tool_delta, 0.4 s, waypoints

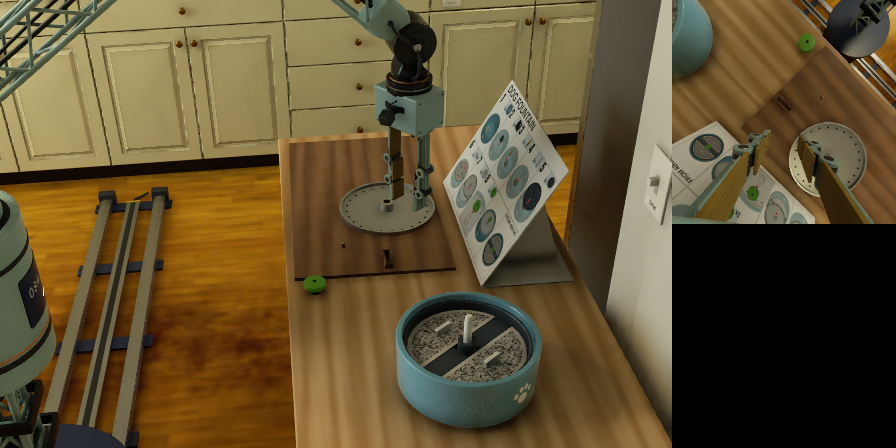R 119 935 1525, 0 100 -1, -67 1 74, 54. Base. Camera 1079, -2 55 83, 100 3 0

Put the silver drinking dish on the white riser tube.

R432628551499500500500
